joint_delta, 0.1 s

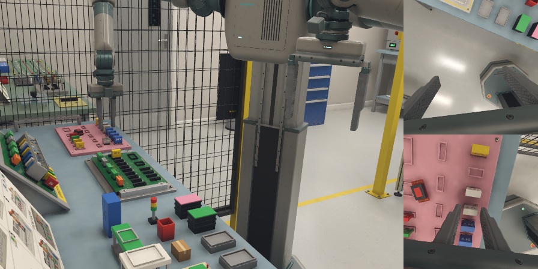R joints -21 103 -42 119 60 -29 164, 252 -579 48, 0 0 -100, -86 50 0, 39. L joints 77 58 -71 114 -93 100 -125, 542 333 299, 0 0 -100, 0 -100 0, 128. Torso joints 884. Base. Camera 1381 531 514, -82 -48 -30, -52 86 4

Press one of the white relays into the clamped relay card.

R497480507489492489496500 B500500500
